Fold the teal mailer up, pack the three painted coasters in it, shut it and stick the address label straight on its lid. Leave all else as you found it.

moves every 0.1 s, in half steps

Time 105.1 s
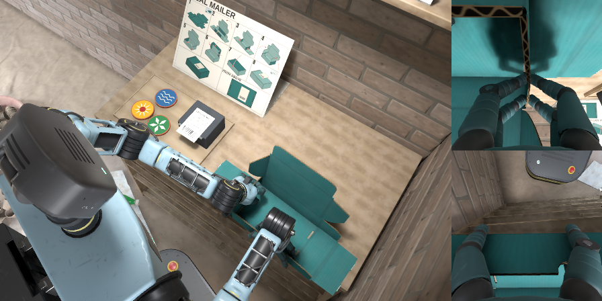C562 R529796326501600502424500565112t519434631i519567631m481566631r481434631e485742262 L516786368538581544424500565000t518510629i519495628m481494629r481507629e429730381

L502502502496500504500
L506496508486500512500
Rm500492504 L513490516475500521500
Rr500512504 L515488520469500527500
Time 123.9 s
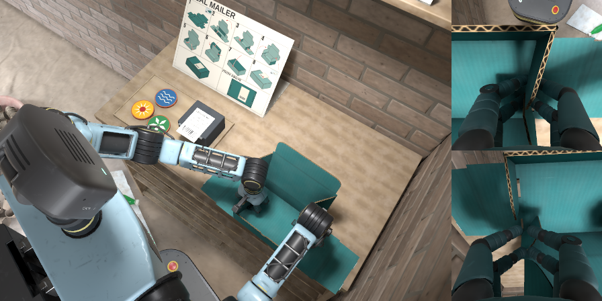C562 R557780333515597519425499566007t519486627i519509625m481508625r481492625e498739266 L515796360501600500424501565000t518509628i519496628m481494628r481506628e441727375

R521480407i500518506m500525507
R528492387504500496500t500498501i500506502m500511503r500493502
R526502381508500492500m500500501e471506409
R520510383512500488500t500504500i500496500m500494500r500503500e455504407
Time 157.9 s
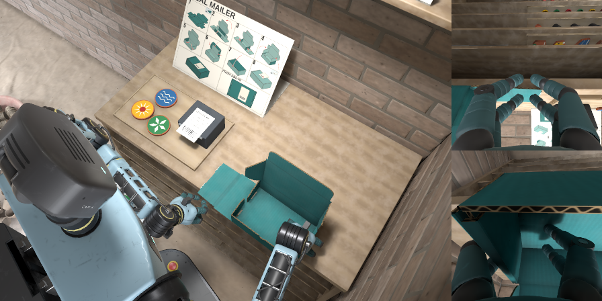C562 R553792330529592526423507563051t519466631i519533631m481533631r481466631e501738249 L471796357539578549421500562009t518513630i519488630m481488630r481513630e399735383

Ri500514502 L502578512516500487500i500498501m500498501r500502501e513512478
L515558524512500492500
L523538531
Ri500514501 L527518535
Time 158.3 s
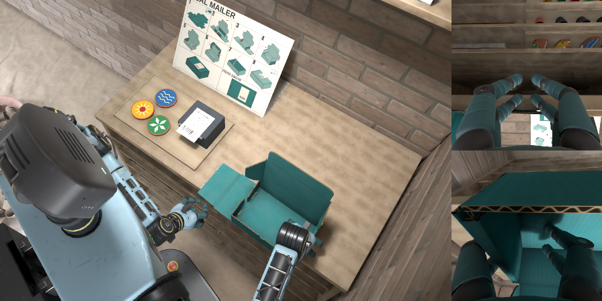C562 R553792330529592526423507563051t519466631i519534632m481533631r481466631e501738249 L473807360543571556421500562012t518514631i519486631m481486631r481514631e402737380

L519482527
L511446516
L504422506
L504414500t500501500i500499500m500499500r500501500
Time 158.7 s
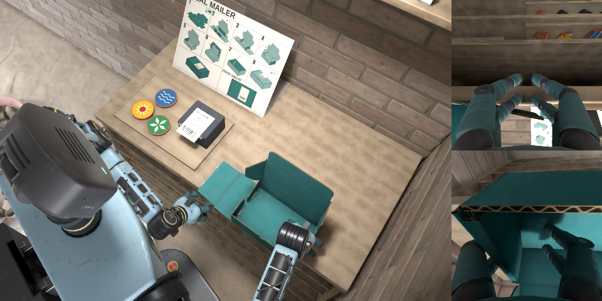C562 R553792330529592526423507563052t519466631i519534632m481533631r481466631e501738249 L475801363543571555421500562013t518514631i519486631m481485631r481514631e401735383

L510410498496504502500
L514412496494506504500t500504500i500496500m500496500r500504500e503484528
L516422493494510506500t500503500m500496500
L516434495498510508500t500505500i500495500m500493500r500505500
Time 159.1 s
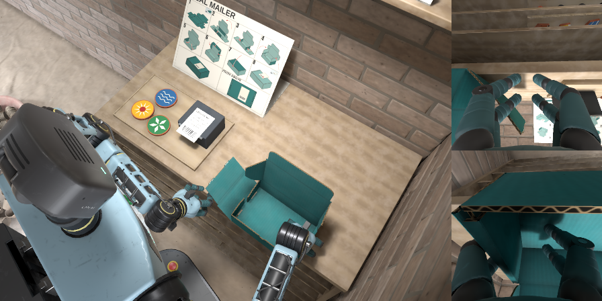C562 R553792330529592526423507563052t519466631i519534631m481533631r481466631e501738249 L476787362544574552424500565018t518517631i519483631m481483631r481517631e401732387

Ri500514500 L516444495502510508500i500496500m500493500r500504500
L518450495504512508500t500505500i500495500m500491500r500505500
L518458495504512506500i500496500m500492500r500504500
Ri500514501 L518464495502514506500t500505500i500494500m500491500r500506500
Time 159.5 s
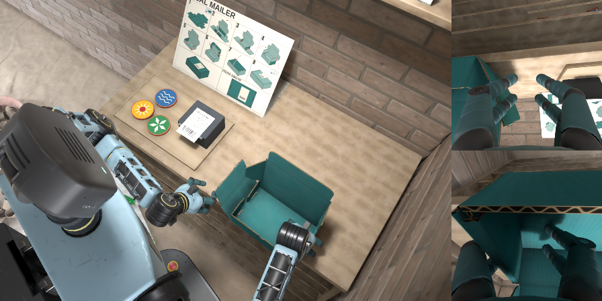C562 R553793330529592526423507563052t519466631i519534631m481533631r481466631e501738249 L479778361544575550428496570028t518522631i519478631m481475631r481522631e403731389

L520468495498514504500m500493500r500504500
L522470497498514502500t500505500i500494500m500492500r500506500
L524472499498514502500i500496500r500504500
L528476503498516502500t500505500i500495500m500493500r500505500
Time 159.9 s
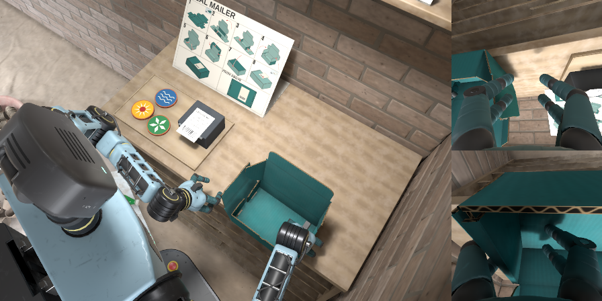C562 R553793330529592526423507563052t519466631i519534630m481533631r481466631e501738249 L482773361546576545434495575039t518528631i519472631m481468631r481528631e405730391

L532478509498518502500t500504500r500504500
Ri500514502 L538482515500518500500t500505500i500495500m500493500r500505500
L543484517500518500500t500504500i500496500r500504500
L543486519500518500500t500505500i500494500m500493500r500506500
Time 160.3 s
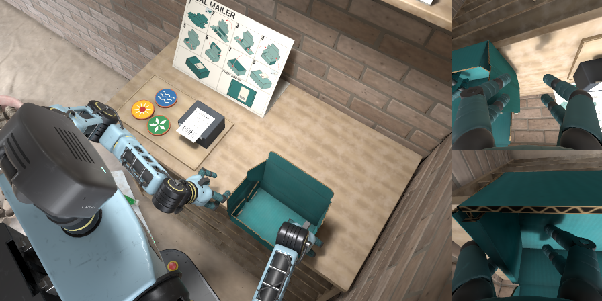C562 R553793330529592526423507563052t519466631i519534631m481533631r481466631e501738249 L488770362550577540443495582049t518533631i519468631m481463631r481532631e407728394

L543488521502514496500t500504500
L543490525504508492500t500505500i500494500m500493499r500506500
L543492527506502490500
Ri500515502 L543494525504496488500t500503500e518494505
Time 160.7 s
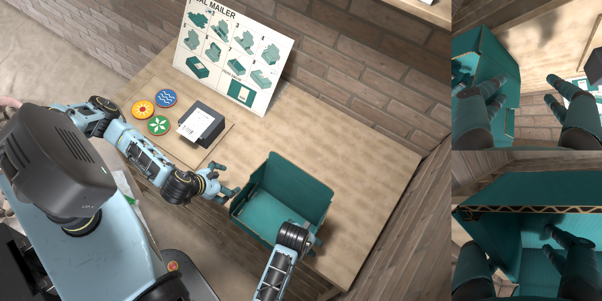C562 R553793330529592526423507563052t519466631i519534631m481533631r481466631e501738249 L495768366555574538448495585060t518538631i519462631m481458630r481538631e409726396

L548496514499486484500i500498500m500497500r500502500
L552496500491476478500t500502500i500498500r500502500
L556496490487470474500
L554496486485468474500m500497501
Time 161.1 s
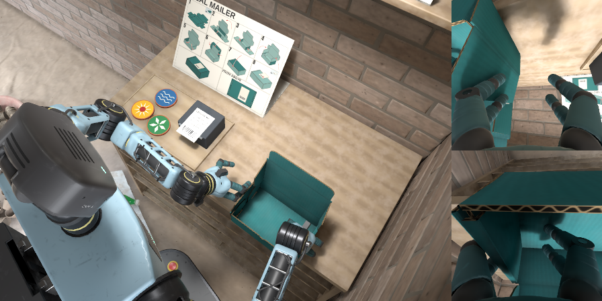C562 R553792330529592526423507563051t519466631i519533631m481533631r481466631e501738249 L503767368558569542438504579062t518540631i519462631m481461630r481540631e413727394

L544496489489476480500m500494501
Ri500518501
Ri500518501r500502500 Li500492500
Rr500502500 Li500488500m500498500
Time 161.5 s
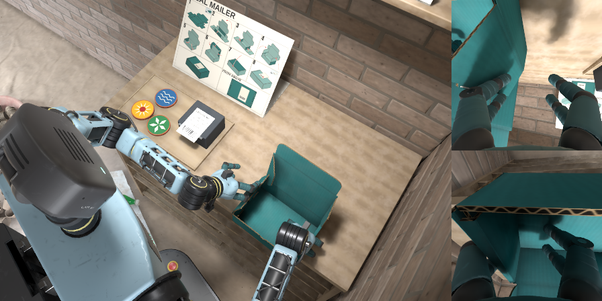C562 R552792330529592525423507563052t519465631i519533632m481533631r481465631e501738249 L508767367560567545432513572055t518540631i519469630m481458631r481540631e416730390

Ri500517500 Li500485500m500499500
Li500484500
Ri500518500 L506506496496496500500t500497500i500492501m500504500r500498500
L510514490488488498500i500493501
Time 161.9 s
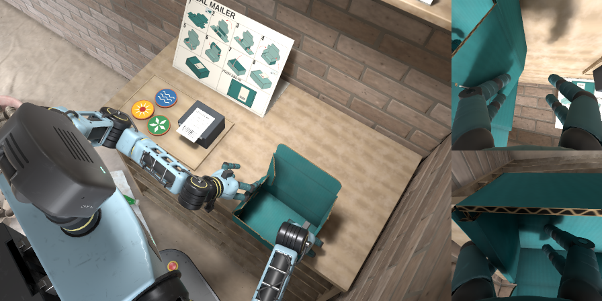C562 R553792330529592525423507563052t519465631i519533631m481533631r481465631e501738249 L508767367560567545431513572055t518540631i519468630m481457631r481540631e416730390

L512520486480480495500t500495500i500496501m500505500r500495500
L512528486476476495500i500495501m500505500
L513528484474476489500t500499500i500495501m500501500r500499500
Ri500518501 L517530481473482481500t500499500i500494501m500503500r500498500
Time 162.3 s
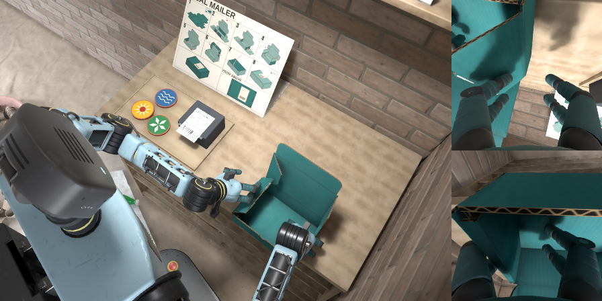C562 R553792330529592525423507563052t519465631i519534631m481533631r481466631e501737249 L510770364557570543424524561048t518536631i519471630m481462631r481536631e417732386

L519532479473486483500i500492501
L523538479474490491500i500490501
L523544481476494509500t500498500i500496501m500502500r500497500
L520552487481498525500i500496501m500502500r500498500
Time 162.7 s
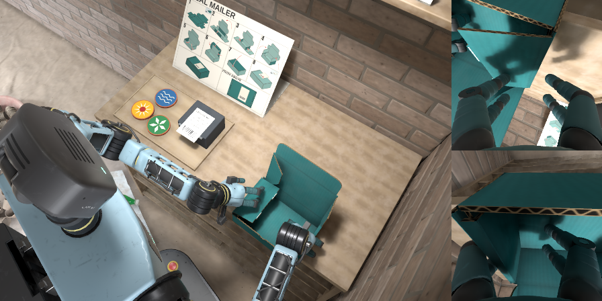C562 R553792330529592525423507563052t519465631i519534631m481533631r481466631e501738249 L513776361558573537422537551052t518535631i519467631m481464631r481535631e417734382

L516550493485504532500t500498500i500503500m500504500r500497500
L510542498487506534500t500490498i500516497m500515497r500485497
L506534502489508534500t500483496i500527493m500525493r500475493
L504532504491508536500t500484496i500526492m500524493r500476493
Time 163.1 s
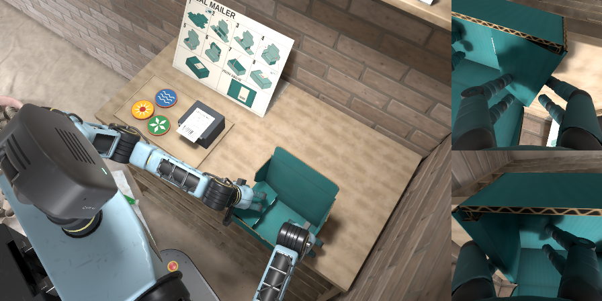C562 R553792330529592526423507563053t519465631i519534631m481533631r481466631e501737249 L515783360544585529417526550037t518528630i519474630m481476629r481523629e423733380

L504530504491512538500t500487498i500519495m500516496r500485496
L506528502493516538500t500487498i500516496m500510498r500488498
L506526498493520540500t500488498m500507499r500489498
L508528498491520542500t500494499i500502501m500501501r500494499
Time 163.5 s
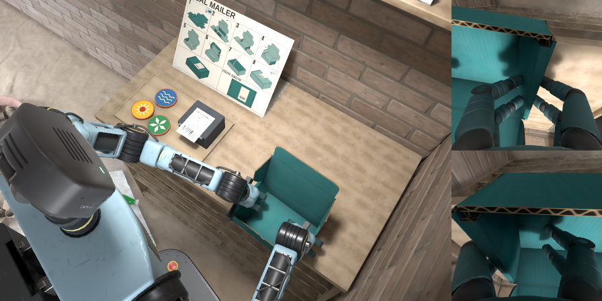C562 R552792330529592525423507563052t519465631i519534631m481533631r481466631e501737249 L515787361527593524418509556015t518519629i519489627m481489626r481515628e431731379

L506530496491516544500t500498500i500499501r500497499
L506534496491512544500t500502500i500499500m500500499r500499499
L506530498495508542500t501502503i500491503m500488505r500505503
L502524500499504536500t501503502i500495503m500491505r500503502
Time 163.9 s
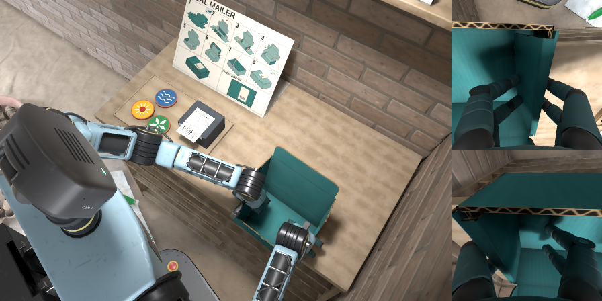C562 R553792330529592525423507563053t519465631i519534631m481533631r481466631e501738249 L515791360504598518422492562023t518522630i519483629m481486627r481521630e441727374

L500516500503500528500t501494499i500508499m500505501r500490498
L498504502507500518500t500484494i500525490m500523490r500475490
L496500504508500514500t500476489i500537480m500536480r500464481
R494520500496500496500 L496500504508500510500t500477489i500535479r500463479
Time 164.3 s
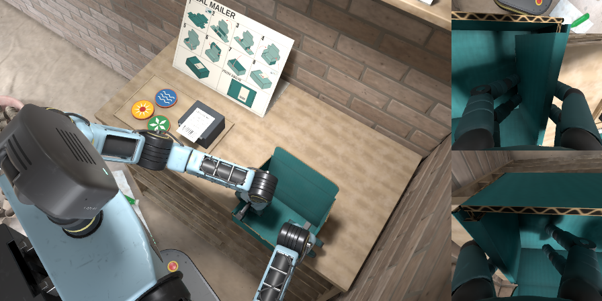C562 R553793330529592526423507563053t519465631i519535631m481533631r481466631e501738249 L515793361491597521424480562015t519518629i519487629m481489628r481518630e448724369

L498496500508500510500i500529483m500526485r500466481
Ri500517501 L500494498508500510500t500481491i500521488m500520489r500468481
R496520498 L500494498508500510500
L500494500508502508500
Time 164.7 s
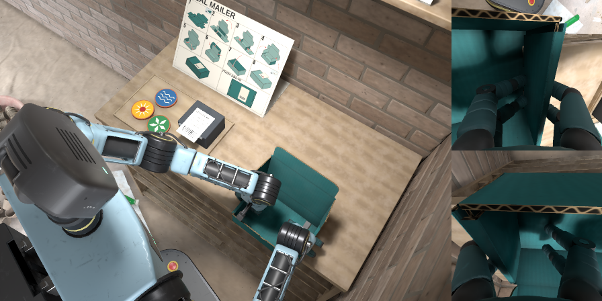C562 R553793330528593525422507563053t519465631i519534631m481533631r481466631e501737249 L514793361485596525425473560003t519514628i519494626m481495626r481514629e450722367

L500494500506502506500i500522487r500468480
hold
L500496500502500504500
hold
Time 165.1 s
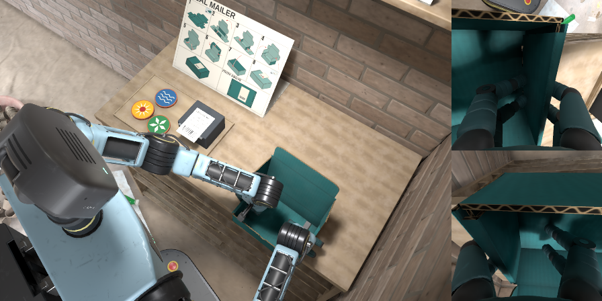C562 R553792330528592525422507563053t519465631i519534631m481533631r481466631e501737249 L514793361483595527426469560003t519513628i519494627m481495626r481514629e452721365

hold
Lr500467479
hold
Ri500516502 L498496500
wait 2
Lt500484492i500519490m500517491r500470482
Lt500488495i500512495m500510496r500477487
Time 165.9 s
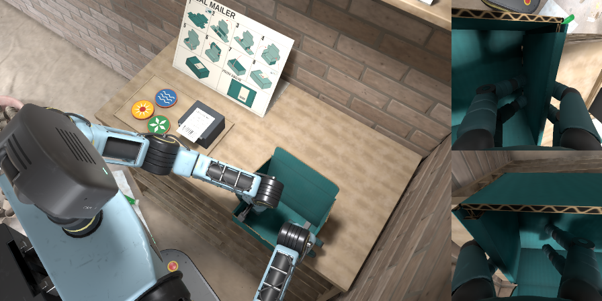C562 R553792330528593525422506563053t519465631i519534631m481533631r481466631e501737249 L514793361483595528426469560003t519513628i519494627m481495627r481514629e452721365

Ri500516501 L500496502502502500500t500492497i500508498m500506499r500481491
L500494504508504488500t500494498i500505499m500503500r500484492
L500490504517506473500t500495498i500503499m500501500r500487493
L500488506523506463500t500497499i500501500m500500501r500489495
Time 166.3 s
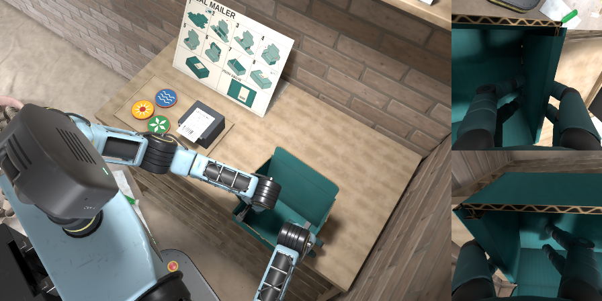C562 R553792330528592525422506563053t519465631i519535632m481533631r481466631e501737249 L514792362489594531425471560006t519513629i519492628m481492629r481514629e449723367

L500488506525508459500t500499499i500500501m500499500r500492496
Ri500515501 L500490506525508459500t499500500i500500501r500495498e457520537
L500490506525508459500t499501500m500500499r500496498
L500492506525508459500t500502501r500497499
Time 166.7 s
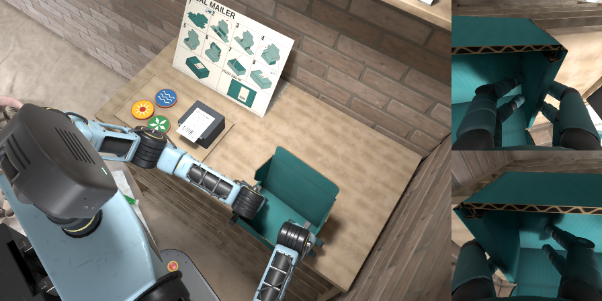C562 R553792330529592525423507563053t519465631i519534631m481533631r481466631e501738249 L515790363512589544422481560009t518513629i519489630m481490630r481513629e442727374

L500492506525508457500i500503498m500502499r500499500
L500492506525508457500i500504498m500503499r500497500
L500492506525508457500t500499500i500504498r500497499
L500492508525508457500t500501502i500494502m500494502r500503502
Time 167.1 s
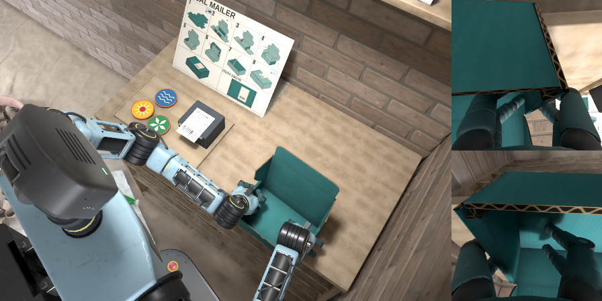C562 R553792330528592525423506563053t519465631i519535631m481533631r481466631e501738249 L515789364535576555421492561009t519515629i519490629m481490629r481513630e436729377

L500492508523506459500i500493503m500492503
L500494506517504471500i500492502m500492502r500504502
Li500497501m500496501r500502501
Ri500514501 Lm500499500
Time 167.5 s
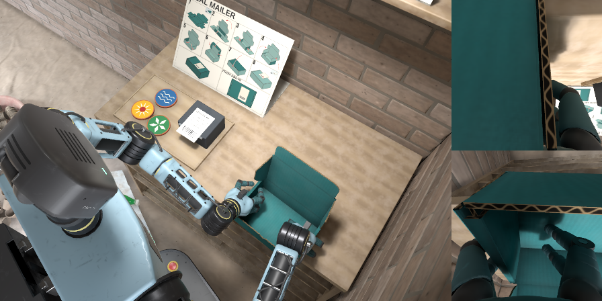C562 R553792330529592525423507563053t519465631i519535631m481533631r481466631e501738249 L516787365549562561422500563017t519516631i519483632m481483631r481516631e432731378

Ri500514500 Li500501500m500501500
Lr500499500
hold
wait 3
R500500500500500500500i500513502
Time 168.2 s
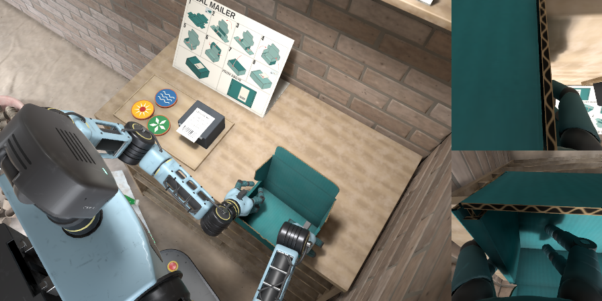C562 R553793330529592525423507563053t519465631i519535630m481533631r481466631e501738249 L516787365550562561422500563016t519516631i519484632m481483631r481516631e432731378

hold
hold
Ri500508501
Ri500505500
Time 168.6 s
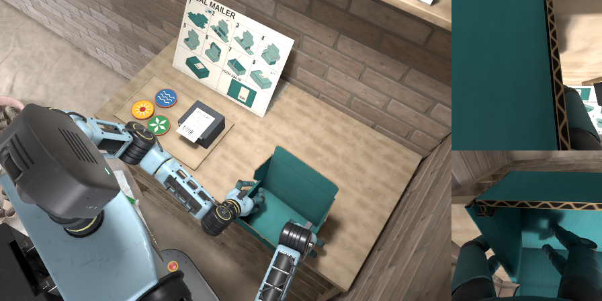C562 R553792330528593526423506563060t519465631i519542632m481533631r481466631e501738249 L516787365550562561422500563016t519516631i519484632m481483631r481516631e432731378

Ri500503500
Ri500501500 L496500500
Ri500499500 L494500500
Ri500498500
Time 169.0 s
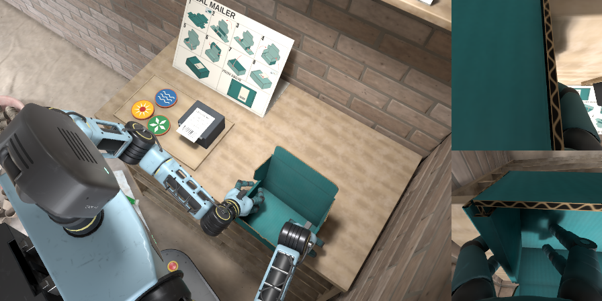C562 R553792330528592526423506563059t519465631i519541632m481533631r481466631e501738249 L516787365550562561422500563016t519516631i519484632m481483631r481516631e432731378

Ri500497499
Ri500496499
Ri500495499
Ri500494500
Ri500493500 L498498500
Ri500493500
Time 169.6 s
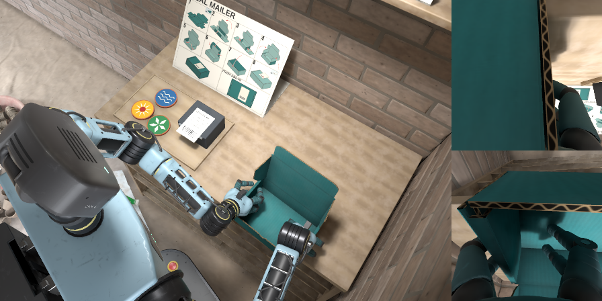C562 R553792330528592526423506563056t519465631i519538631m481533631r481466631e501738249 L515787365550562561422500563016t519516631i519484632m481483631r481516631e432731378

Ri500493500 Lt500498499i500503499m500502499r500498499
Ri500493499 L500502502t500495498i500508497m500508497r500492497
L500502504500502500500t500495500i500505500m500506500r500495500
L500504504t500498500i500504499m500504499r500496499
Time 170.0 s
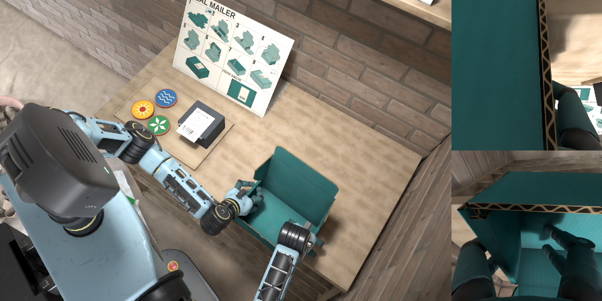C562 R553793330528592525423506563050t519465631i519532630m481533631r481466631e501738249 L516787366550562561423500563008t519512631i519488631m481488630r481512631e432731379

L498504504t500496498i500507497m500506497r500493497
L498504506500502500500i500508496m500507496r500492496
Ri500499501 L498506506t500494498i500509497m500509497r500491497
Ri500500501 L498514504500502500500t500495499
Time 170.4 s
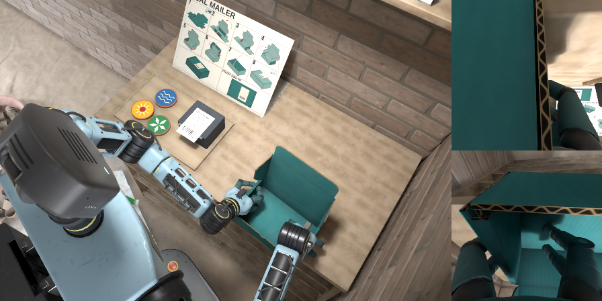C562 R553793330528592525423506563050t519465631i519531631m481533631r481466631e501738249 L516788366551562560423500564005t519511630i519489630m481489630r481510630e432731379

L498524504t500496499
Ri500501501 L498532504
L498534504
Ri500502500 L496530504m500508497
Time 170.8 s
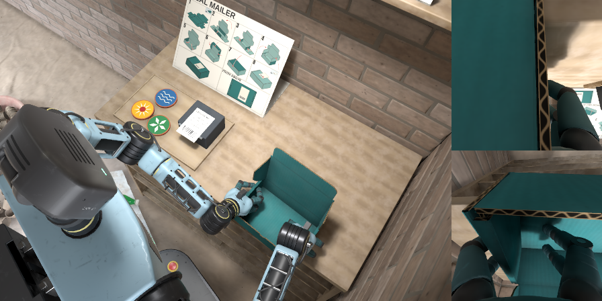C562 R553792330529592525423507563050t519465631i519531631m481533631r481466631e501737249 L516790366551563559424501565005t519511630i519490630m481489630r481510630e432731379

Ri500503500
hold
Ri500504500
hold
Ri500504500
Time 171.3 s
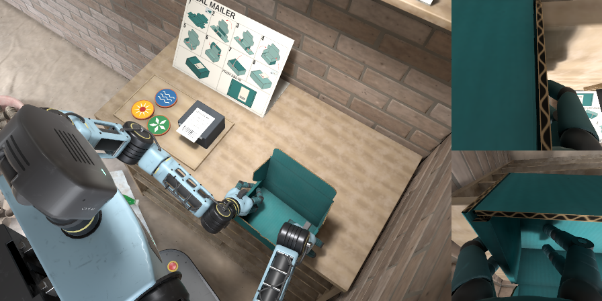C562 R553792330529592525423507563051t519465631i519533631m481533631r481466631e501738249 L516791366549565558424501565005t518511630i519490630m481489630r481511630e432731379

Ri500504500 L498522506t500488495i500518491m500518491r500482491
Ri500504500 L498524506510500494500t500480490i500529482m500529482r500470482
Ri500504500 Lt500477487i500533477m500533478r500466477
Li500533477m500533478
Lr500467477
hold
Ri500501501 Lt500480489i500530480m500530481r500470480
Lt500483491i500526484m500526484r500473484
Ri500500501 Lt500491497i500513494m500513494r500486494
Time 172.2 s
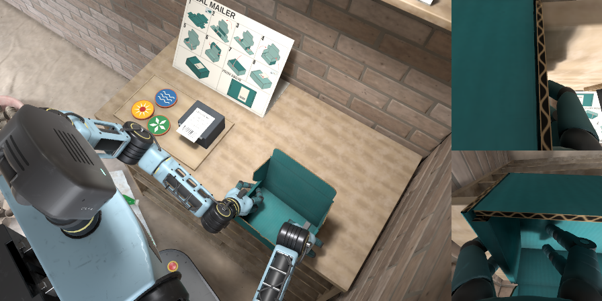C562 R553792330529592525423507563054t519465631i519536631m481533631r481466631e501738249 L516791366549565558424501565003t518510630i519491630m481490630r481510630e432731379

Lt500501500i500499500m500499500r500501500
Lt500502500i500498500m500498500r500502500
Lt500502500i500498500m500498500r500502500
Ri500499500
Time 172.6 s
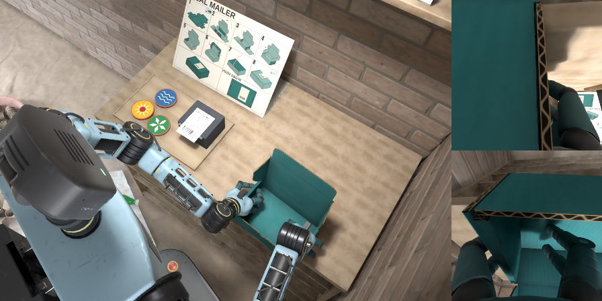C562 R553792330529592526423506563054t519465631i519535632m481533631r481466631e501738249 L516791366549566557424501565008t518513630i519489630m481488630r481513631e432731379

hold
Lt500503500i500497500m500497500r500503500
Lr500503499
Ri500498500 Lt500503499
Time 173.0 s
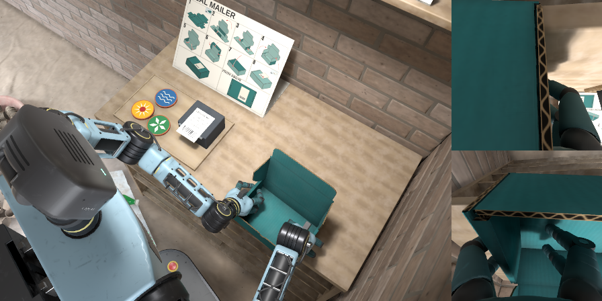C562 R553792330528592526423506563054t519465631i519535632m481533631r481466631e501738249 L516791365549567557424501565012t518515630i519487630m481486630r481515631e432731379

Ri500498499 Lt500502500i500496500m500497500r500503500
Lm500497501
Ri500498499 Lt501503501i500495501m500496501r500504501
L496514510t501504501i500495501m500495501r500504501
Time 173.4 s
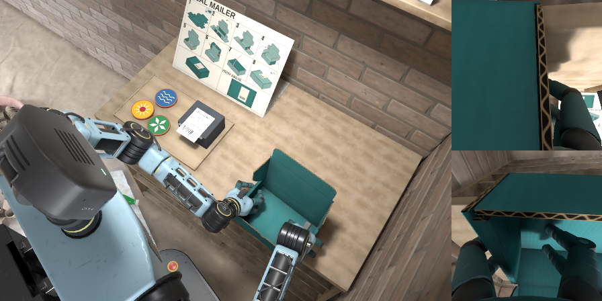C562 R553792330529592525423507563052t519465631i519534631m481533631r481466631e501738249 L516791365549567556424501565018t518517630i519483630m481483631r481517630e432731379

Ri500499500 L496502510t500503501i500497501m500497501r500503501
L494492508508498496500t500505500i500495500m500495500r500505500
L492480504498500502500t500501500i500498500m500498500r500502500
L488472500486500510500t500505500i500494500m500494500r500506500
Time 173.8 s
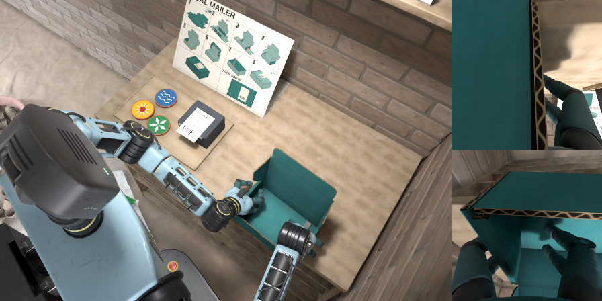C562 R553793330528592525423506563052t519465631i519533630m481533631r481466631e501738249 L515790366548567557423500564028t519522631i519478631m481478631r481522631e431731380

L486464496477500519500t500501500i500498500m500498500r500502500
Ri500500501 L484462495471500525500t500506500i500494500m500494500r500506500
L484462493467500527500t500501500i500499500m500499500r500501500
L484464493465500529500t500506500i500494500m500494500r500506500
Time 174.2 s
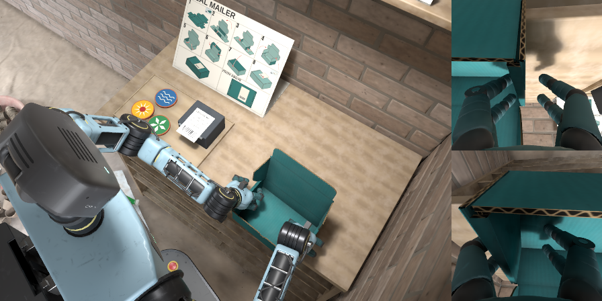C562 R553792330528592525423506563051t519465631i519533631m481533631r481466631e501738249 L513785365538580546424500564036t519526631i519474631m481474631r481526631e430729384

L484464493463500529500t500501500i500499500m500499500r500501500e507482522
L484464493463500531500t500506500i500494500m500493500r500506500
Ri500501501 L482464495463500531500t500501500i500499500m500499500r500501500
L480468499463500531500t500507500i500493500m500493500r500507500
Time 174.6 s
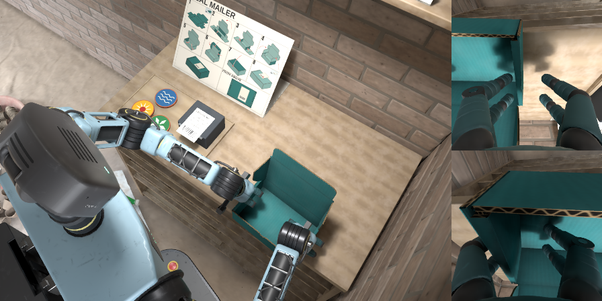C562 R553792330528592525423506563051t519465631i519533631m481533631r481466631e501738249 L510779364523593528423500564044t519530631i519470631m481470631r481530631e431726387

Ri500502500 L478474505463500531500t500502500i500499500m500499500r500502500
L476480511463500529500t500507500i500492500m500492500r500508500
L474486515465500529500t500505500
Ri500502500 L478490513471500523500
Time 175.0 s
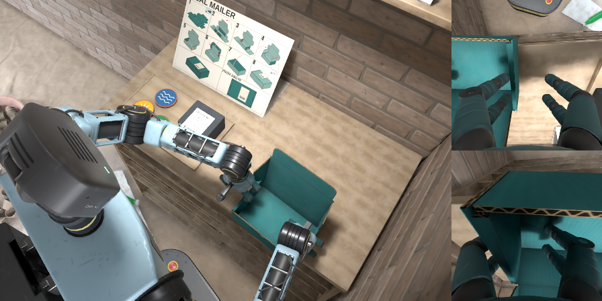C562 R553792330528592525423506563051t519465631i519533631m481533631r481466631e501738249 L506776365507599508423500564055t519536631i519465631m481465631r481535631e431725389

L486494508
Ri500503500
hold
hold
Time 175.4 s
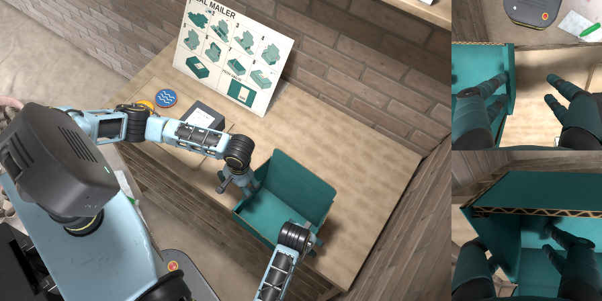C562 R553793330528592525423506563052t519465631i519533631m481533631r481466631e501738249 L504775366500600500423500564059t519538631i519462631m481462631r481538631e431724390

hold
hold
Ri500503501 L496498500
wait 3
L498502500
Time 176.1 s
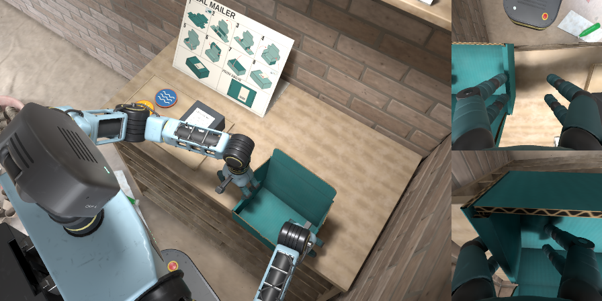C562 R553792330528592525423506563052t519465631i519533631m481533631r481466631e501738249 L504775366500600500423500564059t519538631i519462631m481462631r481538631e431724390

L498514500500502500500
Ri500504501 L500526500
L500530500
Ri500504500 L498528500
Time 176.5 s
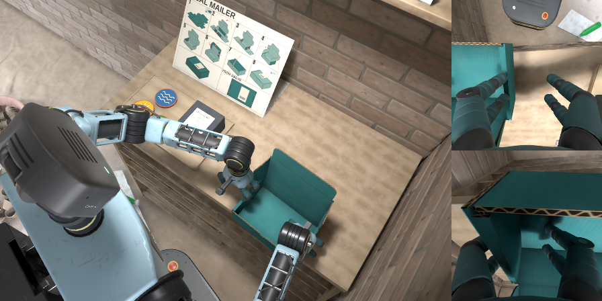C562 R553792330528592525423506563052t519465631i519533631m481533631r481466631e501738249 L504779366500600500424500565059t519538631i519462631m481462631r481538631e431725389

L498524500
Ri500504500 L496526500
L496526502
L496524502
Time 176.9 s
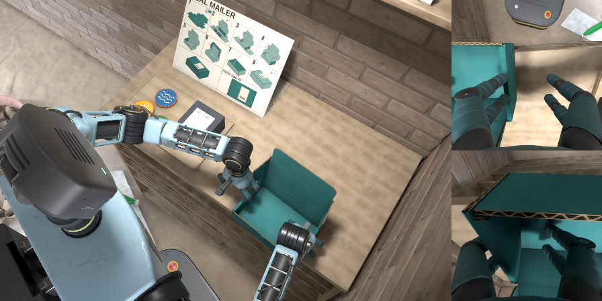C562 R553792330529592525423507563053t519465631i519535631m481533631r481466631e501737249 L504779366503600499424503565059t519538631i519463630m481463630r481538631e430725389

L496518502
L496510502i500498501
L496492502i500498502
L496478502
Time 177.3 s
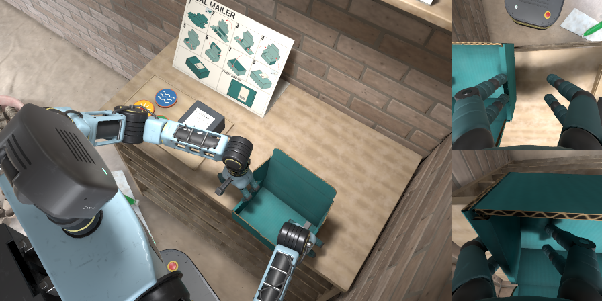C562 R553792330528593525423506563053t519465631i519535631m481533631r481466631e501738249 L504779366502600499424502565060t519538631i519462631m481462631r481538631e430725389

Ri500502500 L496476500m500499501
hold
Li500501500
Li500501499m500501500
